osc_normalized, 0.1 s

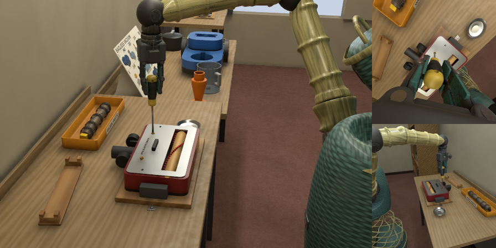R 680 -283 203, 0 1 -100, -94 -35 -1, 31. Camera 432 1051 744, 9 -89 -44, -99 -11 2

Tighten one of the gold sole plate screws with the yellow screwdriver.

[0.005, 0.004, 0.000, 0.003, -0.006, -0.057, 0.62]
